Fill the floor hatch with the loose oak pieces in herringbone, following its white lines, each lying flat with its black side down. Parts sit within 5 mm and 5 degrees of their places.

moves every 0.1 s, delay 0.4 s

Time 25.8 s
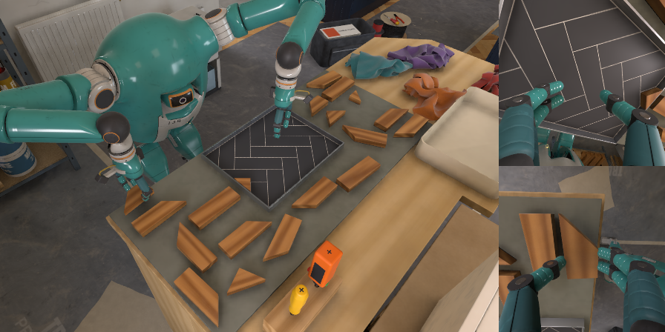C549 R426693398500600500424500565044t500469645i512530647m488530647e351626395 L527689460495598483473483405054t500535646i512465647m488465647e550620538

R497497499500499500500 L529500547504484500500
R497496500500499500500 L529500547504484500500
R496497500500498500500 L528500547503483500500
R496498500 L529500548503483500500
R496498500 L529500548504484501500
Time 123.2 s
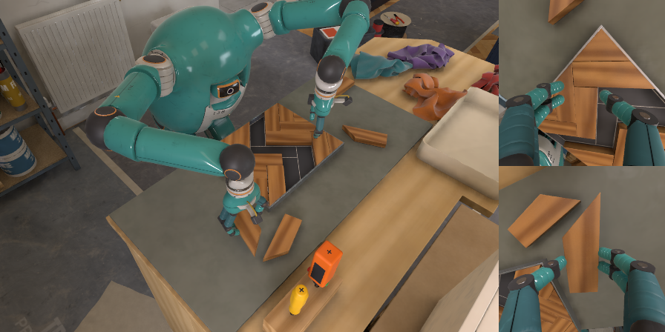C549 R500689373507600504413508451044t500469645i512531647m488530647e425631394 L556689461500599517491517402052t500535646i512466647m488466647e581622520

R530500545501511497500e521493502 L533500503496505500500
R530500545501511497500 L533500503497505500500
R530500545501511497500 L533501503497504500500
R530500544501510497500 L533501503497504500500
R530500544501510497500 L532502503497504501500
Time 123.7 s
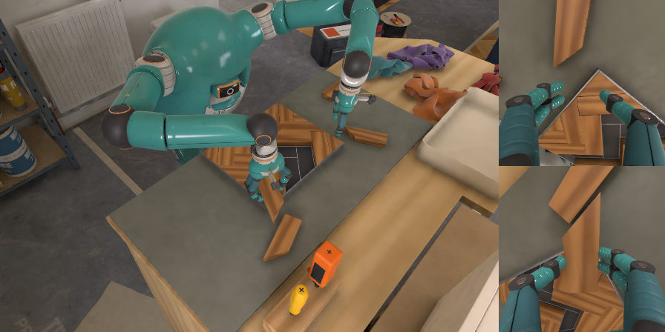C549 R517689398514599505406514470044t500469645i512531647m488530647e433630394 L574689463501600509482509402052t500535646i512466647m488466647e586624530

R530500545501509497500e534493510 L529503503497504501500
R529502542500508497500 L524505502497503500500
R525505537500508497500 L519506501498502500500
R518508527500506498500 L513507501499502500500
R511509517500503499500 L508506500
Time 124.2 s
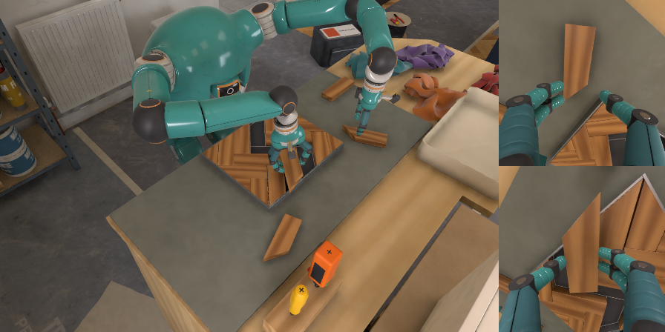C549 R533689422519598503403520489044t500469645i512531647m488530647e450628396 L592690464500600504474504404052t500535646i512466647m488466647e589627537

R505506508
L500501500
hold
L500500500
hold
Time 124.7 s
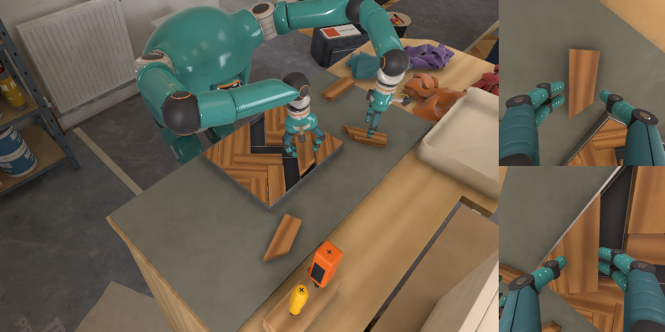C549 R544693438523597500403523499044t500469645i512531647m488530647e465627402 L600693465500600501470501405052t500535646i512466647m488466647e590629539

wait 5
L499500500
hold
hold
hold
R500505500 L500502500
R500510500 L500505500
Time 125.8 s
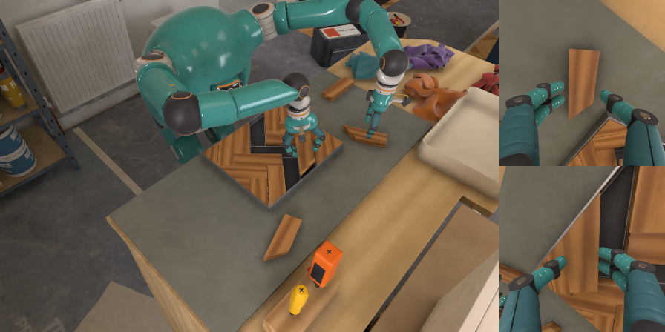C549 R544693438523597501403523499044t500469645i512531647m488530647e465627402 L600693465500600501470501405052t500535646i512466647m488466647e590630538

R500510500501501500500 L500509500500501500500
R500508500 L499511500
R500506500500500500500 L499511500
R500505501 L500509500
R500504501 L501508500
R501504501 L500508500
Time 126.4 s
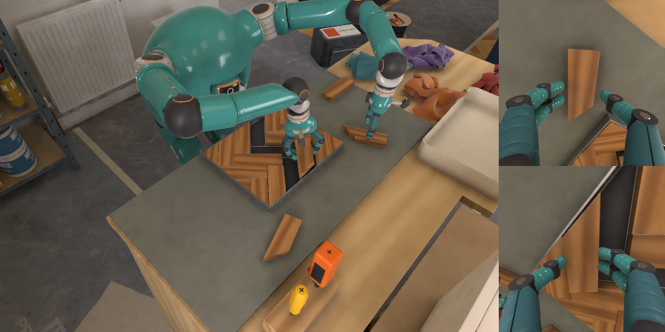C549 R544696438523597501403523500044t500469645i512531647m488530647e466629402 L600696465500600501470501405052t500535646i512466647m488466647e591630539

R503502501 L500507500
R504501501 L500506500
hold
L500501500
hold
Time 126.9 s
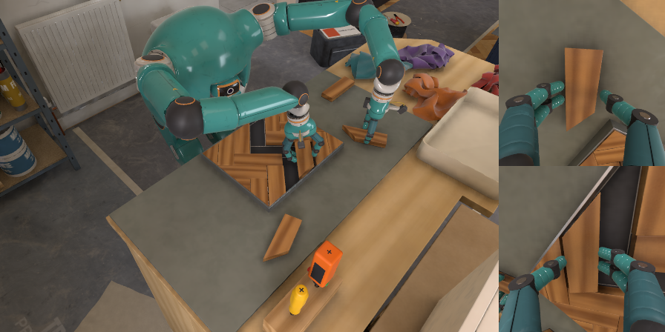C549 R544699438523597501403523500044t500469645i512531647m488530647e466630402 L599701465500600501469501405052t500535646i512466647m488466647e591633538

hold
R500500501t500507499i500494499m500494499 Lt500495500i500505500m500505500
Rt500499500i500499500m500499500
Rt500499500i500502500m500502500 Lt500495500i500505500m500505500
Rt500498500i500503500m500503500 Lt500499500i500501500m500501500
Rt500498500i500504500m500504500 Lt500494498i500504499m500505499
Rt500497500i500502500m500502500 Lt500488497i500508498m500508498
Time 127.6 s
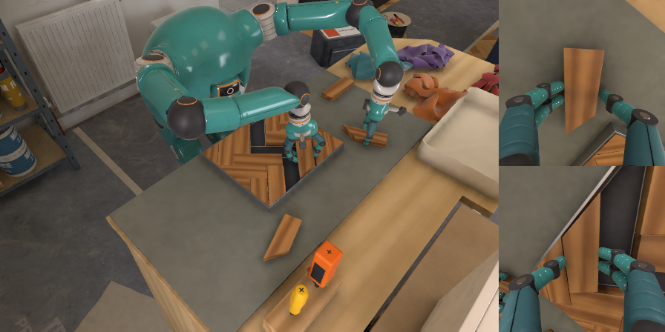C549 R545699438523597501403523500045t500469645i512531647m488531647e467631402 L599702465500600501469501405051t500534646i512467647m488466647e591633538

Lt500486496i500511497m500511497
hold
R501500499 Lt500486497i500511498m500511498
R503499499
R504499500
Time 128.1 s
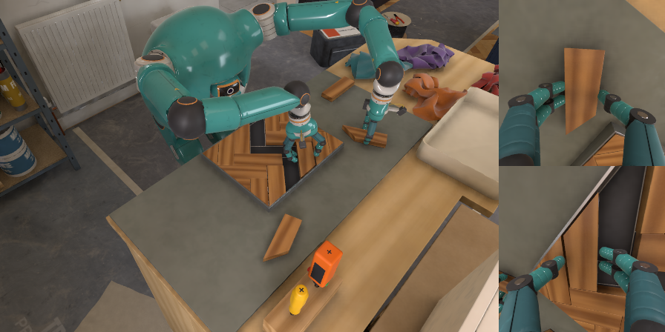C549 R545699439523597501403523500051t500466646i512534647m488534647e467630402 L599702465500600501469501405045t500531645i512469647m488469647e591633538

R504499501
hold
R501500500
hold
hold
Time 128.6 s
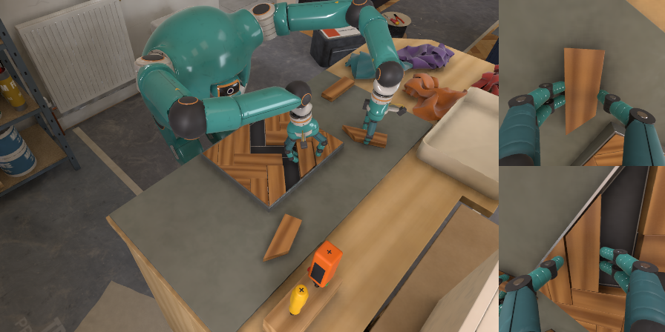C549 R546699438523597501403523500053t500464646i512534647m488534647e468631403 L599702465500600501469501405044t500531645i512469647m488469647e591633538

R499495500 L500494500
R497489499 L500487500
R494482496500501500500e493489500 L499478500499503500500
R493479492e489487499 L497473500499506501500
R492483485500503501500 L489476501499508501500
R491490476500504503500 L479484502499511500500e498489505
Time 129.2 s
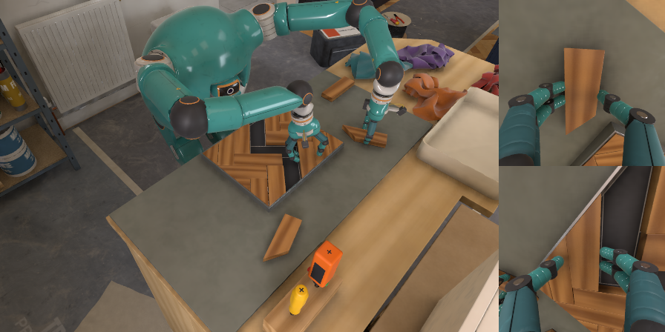C549 R547698438523597501403523500053t500464646i512534647m488534647e469630403 L599701465500600501469501405044t500531645i512469647m488469647e591633538

R489495467500506503500 L467492503499516500500e499492508
R488498460500507504500 L457497504498520501500e500496506
R488500455501508505500 L452500504498522502500e500498504
R487500453501509505500 L450500504498524502500e499497500
R487500453500510505500 L449500504498526503500e498496497
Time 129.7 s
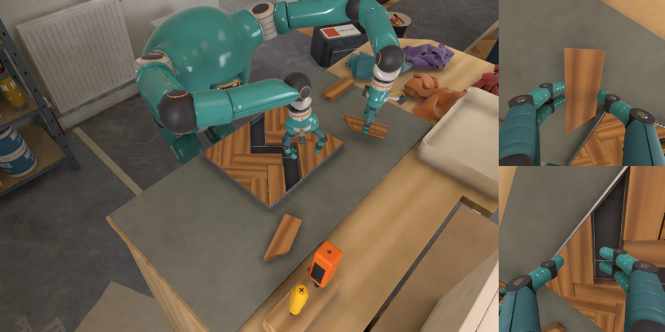C549 R543690432521598500402521504053t500464646i512534647m488534647e463626402 L595690465499600499458499409044t500531645i512469647m488469647e590628540

R487500453500509504500 L449499504498526503500e498498493
R487500453501509505500 L450500505499526503500e498500490
R488499453501509505500 L449500504499526503500e497500486
R488501453501509505500 L449500504499525503500e495499482
R487501454501509504500 L450500504500524503500
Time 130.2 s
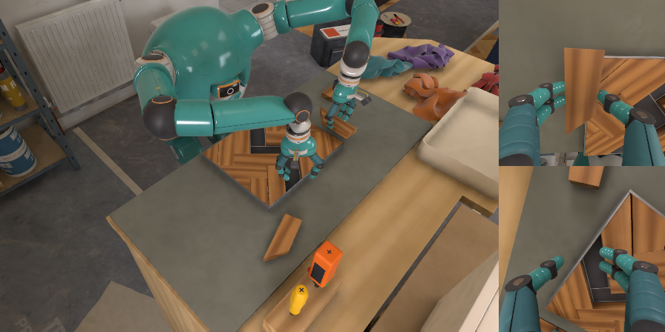C549 R536689407513599498403513519053t500464646i512534647m488534647e455627398 L569689467495600496424494435044t500531645i512469647m488469647e590626542

R488504458501508503500 L453501504500521503500
R490506463500507503500 L458502503500518503500
R493508473500505502500 L469502502500513502500
R496508483 L480503502500508501500
R498505492500501501500 L490502501
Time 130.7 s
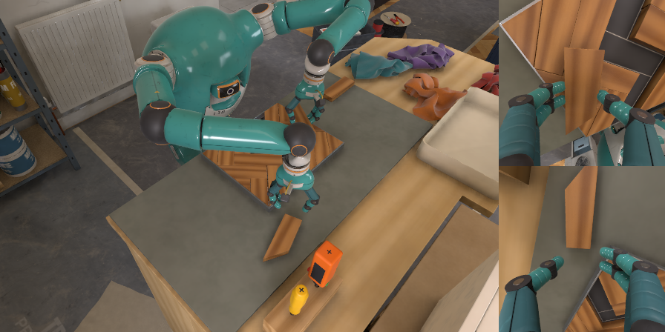C549 R529689382504600500407504536053t500464646i512534647m488534647e453630397 L541689469489599498403489478044t500531645i512469647m488469647e588625533

L496501500500501501500
hold
hold
R500500500
hold
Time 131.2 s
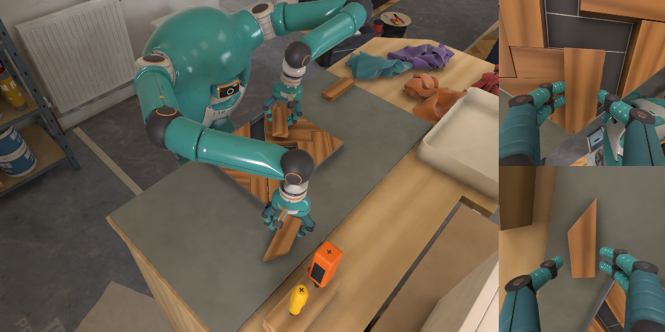C549 R525693369500600501410500543053t500464646i512534647m488534647e456633397 L526690470486599501401486498044t500531645i512469647m488469647e585626525

hold
R500501500 L494500500
R500502500 L487500500
R500503500 L477501500
R500503500 L470502500e487493480
R500504500 L471502500
R499505500 L476502500
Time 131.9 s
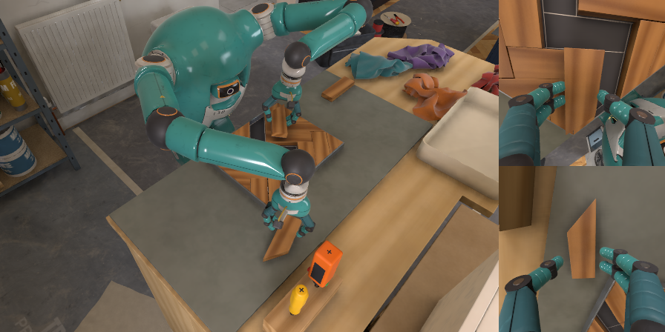C549 R525693369500600500410500543053t500464646i512534647m488534647e456633397 L525690470485599501401485499044t500531645i512469647m488469647e585626524

R500506500 L484505500
R500507500 L491507500
R500506500 L497507500
R500505500 L499506500
R500504500 L500505500
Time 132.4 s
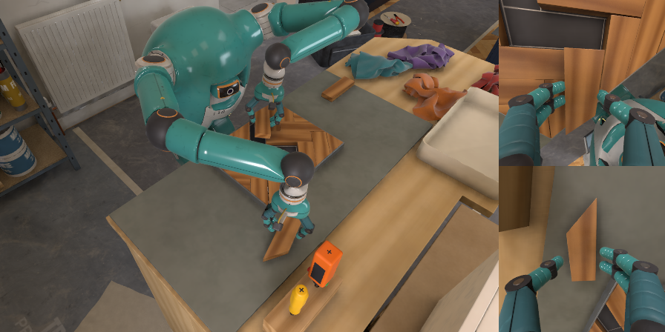C549 R525695369500600500410500543053t500464646i512534647m488534647e456634396 L511691470486599501401486499044t500531645i512469647m488469647e579624515

R500504500 L500504501
R500504500 L501503501
R500505500 L502501502
R500505500 L501501502500500498500
R500504500 L500501501500500496500
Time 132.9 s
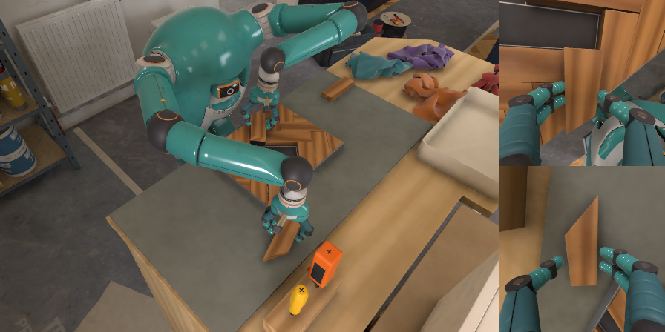C549 R525698369500600500410500543053t500464646i512534647m488534647e456636396 L509695470486599501401486499044t500531645i512469647m488469647e578626512

R500503500 L498501500500500493500
R500503500 L498501500499500492500
R500503500 L498502500500500493500
L498502500500500494500
hold
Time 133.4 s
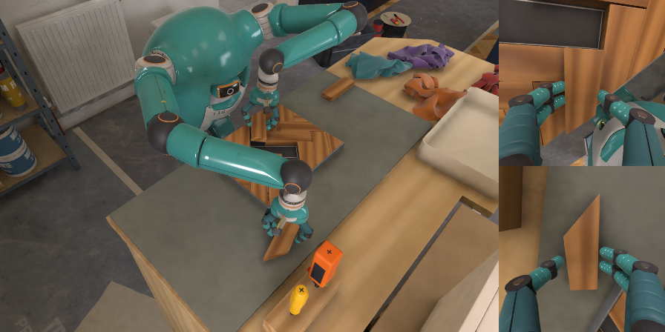C549 R525701369500600500410500543053t500464646i512534647m488534647e456637396 L510696471488599501401488499044t500531645i512469647m488469647e578625512

R500500500
hold
hold
Rt500505500i500495500m500495500 L500500500t500493499i500506499m500506499
Lt500501500i500501500m500501500
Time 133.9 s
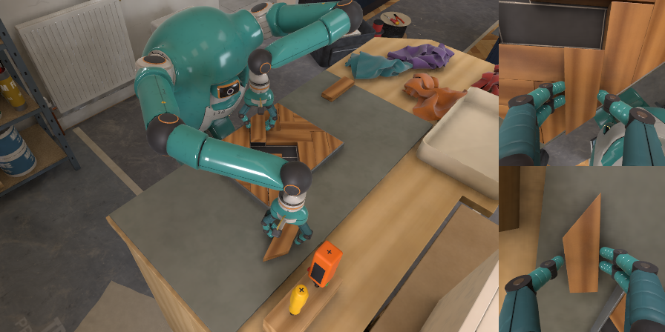C549 R525702369500600500410500543053t500464646i512534647m488534647e456637396 L509697471500600501400500499044t500531645i512469647m488469647e573622507

Rt500505500i500495500m500495500 Lt500501500i500498500m500498500
Rt500501500i500499500m500499500 Lt500502500i500497500m500497500
Rt500506499i500496499m500496499 Lt500502500i500496500m500496500
Rt500511497i500492498m500492498 Lt500503500i500498500m500498500
Rt500514496i500489497m500489497
Ri500490498m500490498
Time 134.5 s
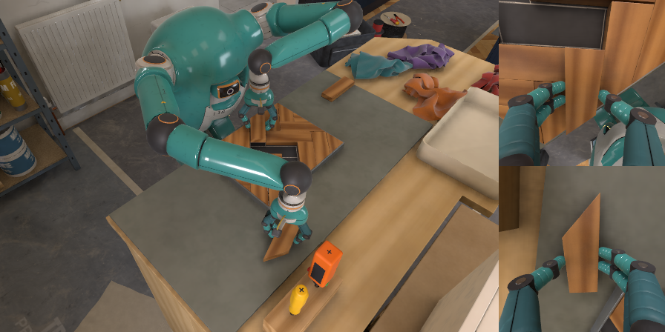C549 R525702369500600500410500543047t500468646i512531647m488531647e456637396 L509697471500600500400500499048t500533646i512468647m488468647e573622507

Rt500514497i500489498m500489498
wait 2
R500496500 L500494501
R500491500 L502487501
R500484500 L510481504500501500500
R500481501 L520481507500503500500
R499479503499498499500 L532487511500506500500e519497531
R499480506499497499500 L543495515501509500500e524501540
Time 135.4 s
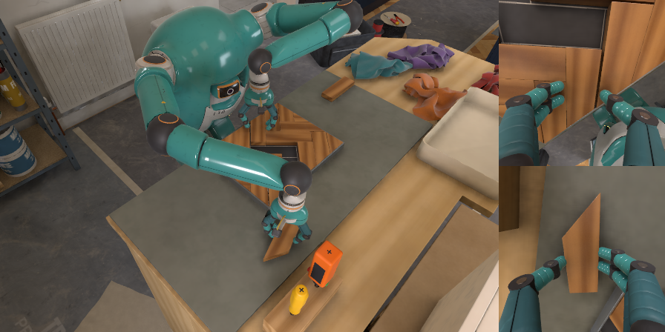C549 R525701369500600500410500543044t500469645i512530646m488530646e456637396 L509696471500600500400500499053t500535646i512466647m488466647e573622507

R498484512500496499500 L549499518501511500500
R497491519500496499500 L552500519500512500500
R496496527499494499500 L552499519500512499500
R495498533499493498500e483490499 L551499521500513499500
R494500537500492498500 L550499524500513499500
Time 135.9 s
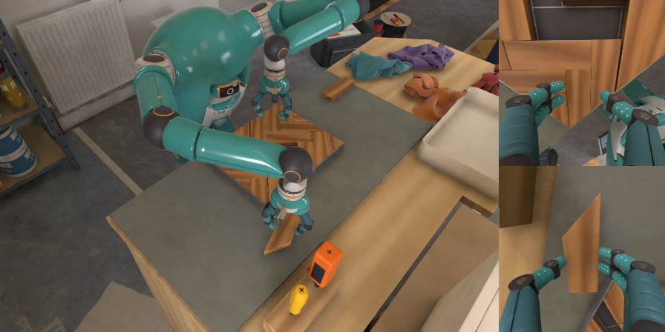C549 R525691370501600499409501541044t500469645i512530646m488530646e454632396 L522689476500600501400500508053t500535646i512466647m488466647e581620521

R494500539500491498500 L548500527500513500500e505507553
R495500540500491497500 L545500530500514500500e500504553
R494499540500491497500 L542500534500514499500
R494499540500491497500 L538500538500513499500
R494500539500491498500 L535501542501513499500
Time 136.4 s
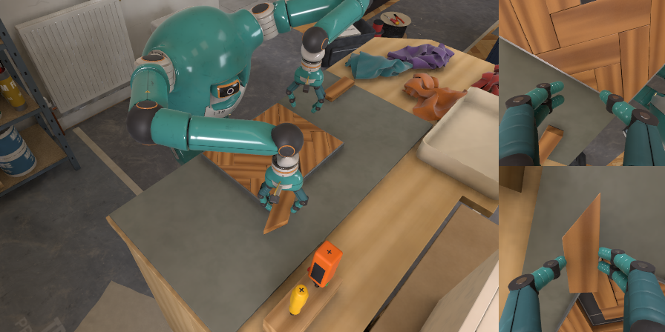C549 R522689385504600499405505530044t500469645i512530646m488530646e446628396 L550688487499600500405499530053t500535646i512466647m488466647e591626550

R494500539501491498500 L532501544501513500500
R494500538501491498500 L529501546501512500500
R495501534500493498500 L526504544500511499500
R496502528500495498500 L523507540500510499500
R497503521501496499500 L517509529501507500500
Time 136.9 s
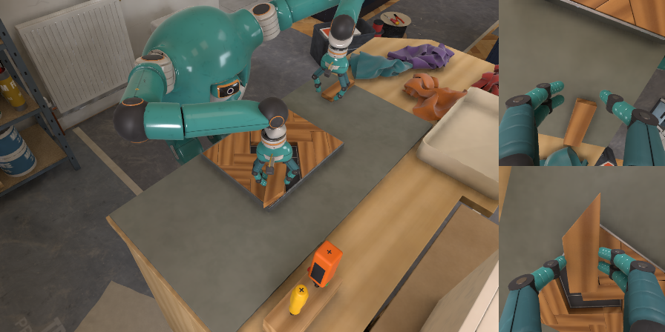C549 R519689407510600499401510513044t500469645i512530647m488530646e440626395 L572688507499600500415499553053t500535646i512466647m488466647e588628580

R498503513 L511509518501504500500
R499502506501499500500 L506506508
R500501502
hold
L500500500
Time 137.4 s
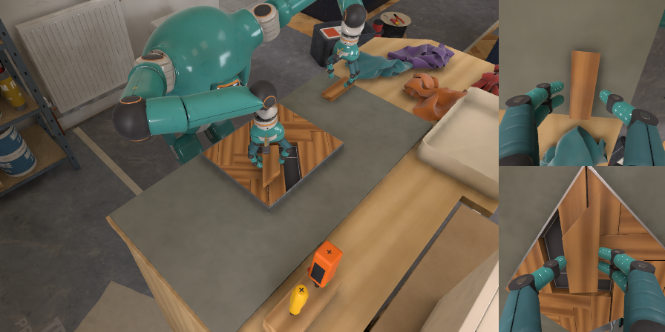C549 R517690424514599501401514501044t500469645i512530647m488530646e440625396 L585691529499600500427499568053t500535646i512466647m488466647e576629602

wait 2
R506500500 L500501500
R513500500
R523501500e521498504 L500503500
R530501500 L500504500
R530501501 L500505500500501500500
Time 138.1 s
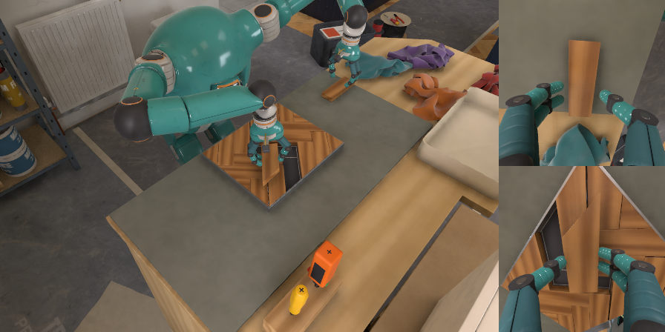C549 R517690426514599502401514500044t500469645i512530647m488530646e441626396 L586693531499600501428499569053t500535646i512466647m488466647e575629604

R524502501499500499500 L500505500
R515506500 L499506500
R508508500 L499506500
R504507500 L500505500
R502505500 L500505500
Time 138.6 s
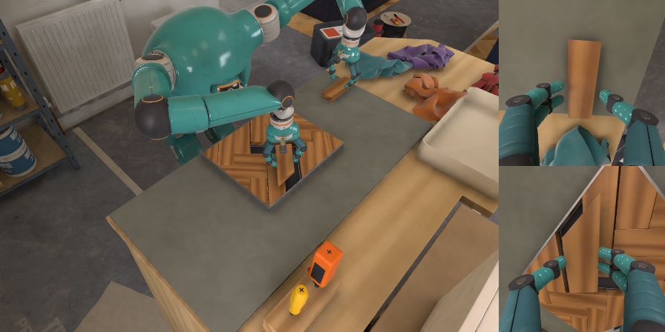C549 R529691426513599502401513500044t500469645i512530647m488530646e452626398 L587694531499600501428499569053t500535646i512466647m488466647e575629604

R500505500 L500505500
R499505500 L500504500
R499503499 L500504500
R499501498 L500504500
R499500498500500502500 L500504500
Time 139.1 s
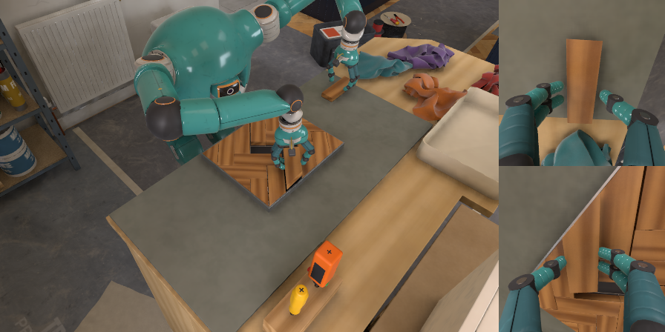C549 R534694426514599501401514500044t500469645i512530647m488530646e457628398 L586697531499600501428499570053t500535646i512466647m488466647e575630604

R500500499500500504500 L500504500
R502501499500499506500 L500504500
R502502500500500507500 L500504500
R502502500500500507500 L500503500
R502501500500500506500 L500502500
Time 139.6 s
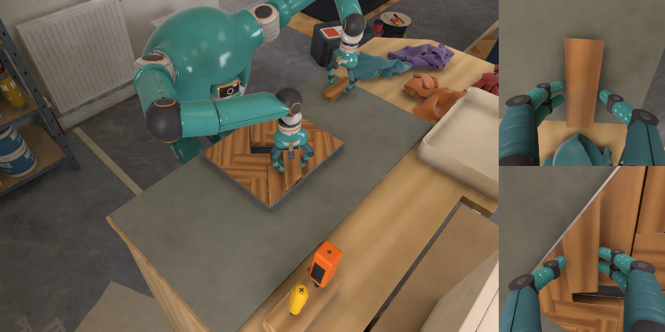C549 R533696425513599501401513500044t500469645i512530647m488530646e457629398 L586700531499600501428499570053t500535646i512466647m488466647e575630603

R501501500500500504500
R500500500
hold
hold
R500500500t500507498i500494499m500494499 Lt500495500i500505500m500505500
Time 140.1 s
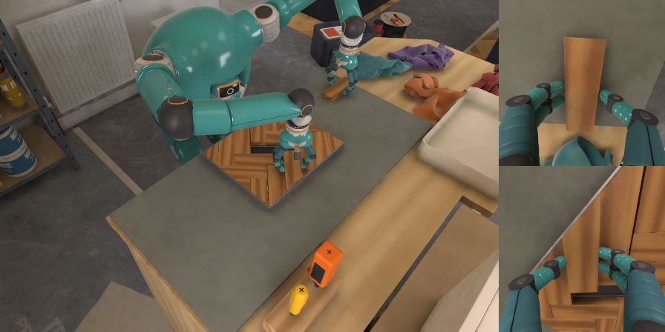C549 R534697425501600501400501500044t500469645i512531647m488530647e463629401 L586701531499600501428499570053t500535646i512466647m488466647e575630603

Rt500499500i500499500m500499500
Rt500498500i500502500m500502500 Lt500495500i500505500m500505500
Rt500498500i500503500m500503500 Lt500499500i500501500m500501500
Rt500498500i500504500m500504500 Lt500494499i500504499m500504499
Rt500498500i500502500m500502500 Lt500489497i500508498m500508498
Rt500498500 Lt500485496i500511497m500511497
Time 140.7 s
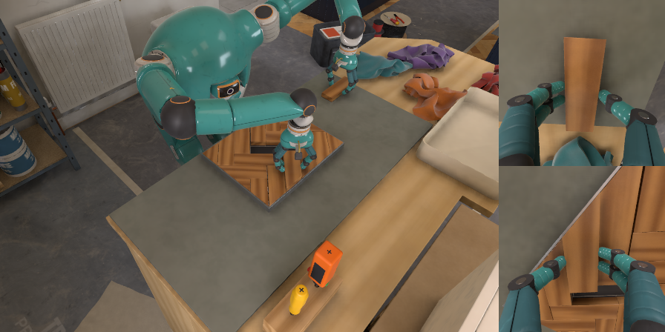C549 R534697425500600501400500500046t500468645i512531647m488531647e464629401 L586701531499600501428499570047t500533646i512468647m488468647e575630603

hold
Li500511498m500511498
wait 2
R500497500 L500493500
R500493500 L500485499
R498489499 L499476498500501500500
R495486498 L498471495500503500500
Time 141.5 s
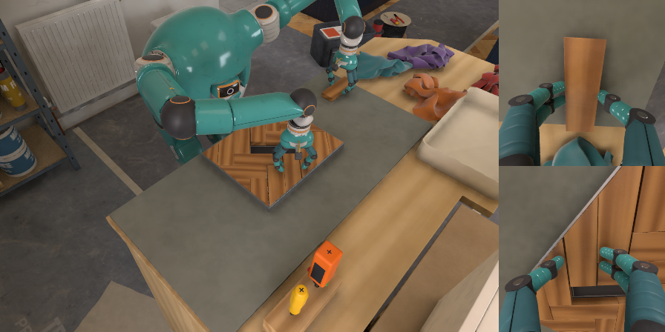C549 R534697425500600501400500500052t500465646i512534647m488534647e464629401 L586701531499600501428499570044t500531645i512470646m488470646e575630603

R491486496 L493477485501506501500
R488488494 L487486473501508501500
R484493491 L482494461502509501500e525500461
R480496489 L478497454502511501500e526497450
R475498487 L473498452502513502500e523496445
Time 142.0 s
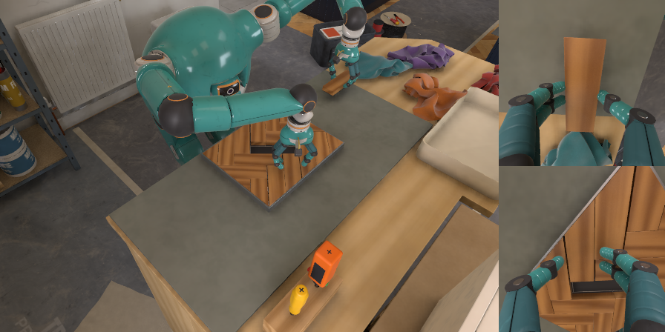C549 R533693425500600501400500500052t500465646i512534647m488534647e463627401 L586692530499600501430499571044t500531645i512470646m488470647e575629603

R471499486 L469499454502513502500
R468499485 L466500457502513501500
R468499484e464498495 L463500460501514501500
R467499483e464498497 L460500463501514501500
R467499484e465498499 L457500465502514501500
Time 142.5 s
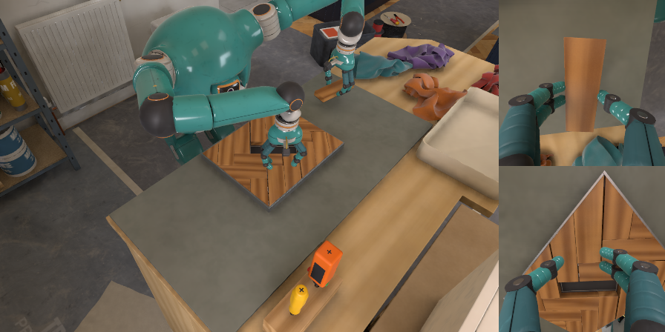C549 R523689420500600501400500500053t500465646i512534647m488534647e452625398 L576688509497600504445495583044t500531645i512470646m488470647e587629581

R468499484e466500500 L455500467502514501500
R468499484 L455500468502514501500
R468499484 L454501470502513501500e483497443
R468499484 L454501471502512501500e478496445
R467499484 L457501472501511501500e477499451
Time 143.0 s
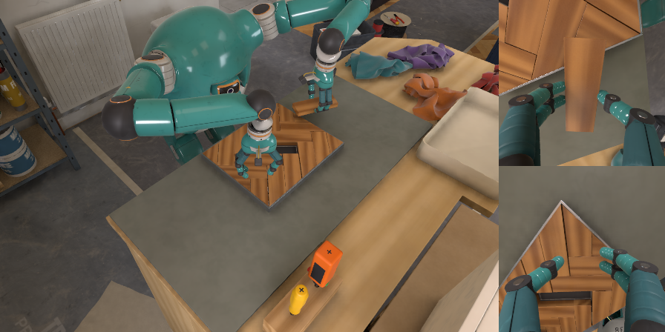C549 R506688411500600501400500500053t500465646i512534647m488534647e433625395 L555688488497600509468490594044t500531645i512470646m488470647e591628549

R467499484 L461502474501510501500e477502457
R469500484 L470503481501507500500e480500468
R472499486 L480503488500505500500
R476499489 L491502494
R481499491 L498501498
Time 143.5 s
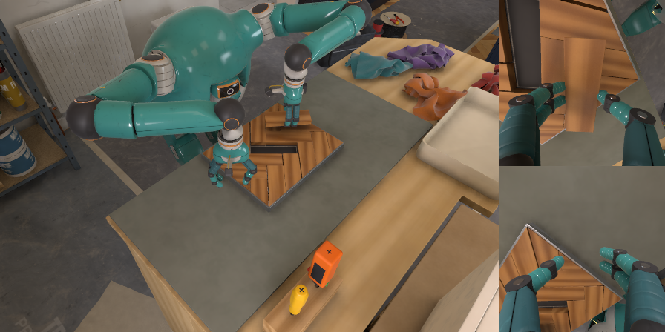C549 R488688402500600501400500500053t500465646i512534647m488534647e414626397 L531689471499599514491486599044t500531645i512470646m488470647e582627518

R487500493
R492500495 L500500500
R496500498
hold
hold
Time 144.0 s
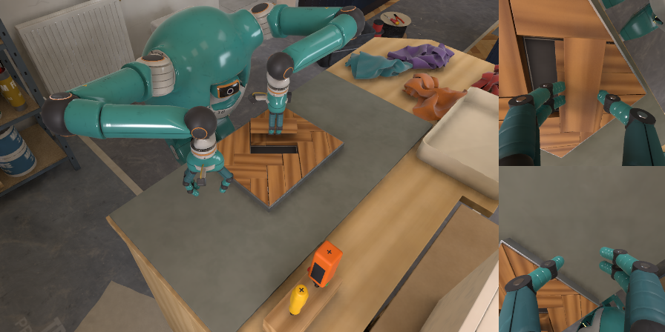C549 R474687395500600501400500499053t500465646i512534647m488534647e400628402 L521690465500599515499485599044t500531645i512470646m488470647e576627508

hold
L500500494
L500501487
L500501477
L500502470
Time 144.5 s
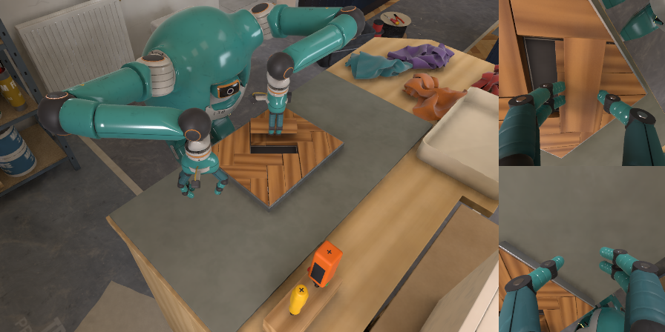C549 R472687394500600501400500500053t500465646i512534647m488534647e398628402 L521690465500599515499485599044t500531645i512470646m488470647e576628508

L500502471
L500503477
L500505485
L500508491500500500500
L500507496
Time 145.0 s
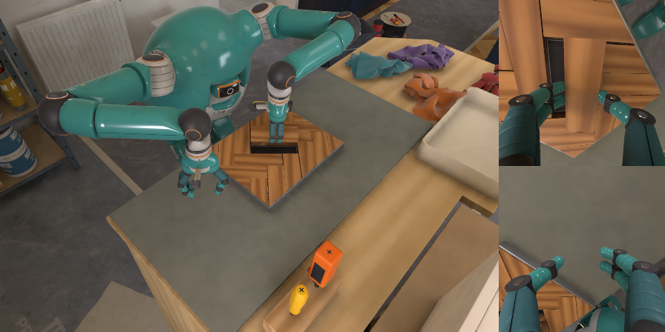C549 R472687394500600501400500500053t500465646i512534647m488534647e398628402 L521691454499599515499485599044t500531645i512470646m488470647e572629502

L500505499
L500504500
L500505500
L500503499
L500501499
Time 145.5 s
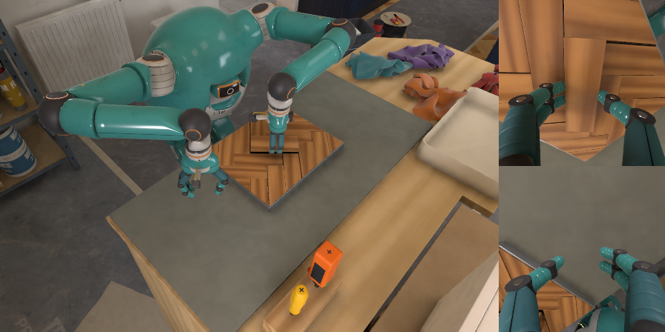C549 R472687394500600501400500500053t500465646i512534647m488534647e398628402 L522694448500599515499485599044t500531645i512470646m488470647e568632498

L500500499498500500500
L500501500496500500500
L500501502494500500500
L500501502493500500500
L500501502493500500500
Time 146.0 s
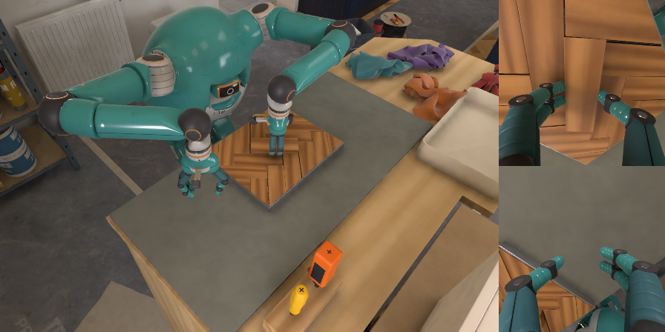C549 R472687394500600501400500500053t500465646i512534647m488534647e398628402 L521696448500599515499485599044t500531645i512470646m488470647e568633497

L500501502494500500500
hold
L500500500499500500500
hold
hold
